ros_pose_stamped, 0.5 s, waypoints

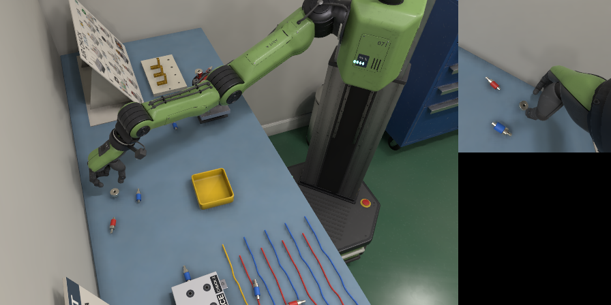R 666 -539 64, 0 0 -100, 64 -77 0, 24, tips 15 20 124, 16 74 125, 6 44 74, -10 40 66. Base. Camera 1115 22 927, -60 -27 -76, -42 91 1
pose: {position: {x: 0.6664, y: -0.5394, z: 0.0643}, orientation: {x: -0.940, y: -0.341, z: -0.002, w: 0.001}}
gripper: {position: 0.0235}
thumb: {thumb_x: 0.0151, thumb_y: 0.0202, thumb_z: 0.1242}
index: {index_x: 0.0155, index_y: 0.0735, index_z: 0.1254}
middle: {middle_x: 0.0063, middle_y: 0.0440, middle_z: 0.0742}
ring: {ring_x: -0.0102, ring_y: 0.0401, ring_z: 0.0655}
base: {forward: 0.0000, left: 0.0000, turn_left: 0.000}

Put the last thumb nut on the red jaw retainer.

pose: {position: {x: 0.6679, y: -0.5347, z: 0.0232}, orientation: {x: -0.937, y: -0.349, z: -0.002, w: 0.001}}
gripper: {position: 0.0236}
thumb: {thumb_x: 0.0153, thumb_y: 0.0201, thumb_z: 0.1243}
middle: {middle_x: 0.0061, middle_y: 0.0432, middle_z: 0.0736}
ring: {ring_x: -0.0102, ring_y: 0.0403, ring_z: 0.0655}
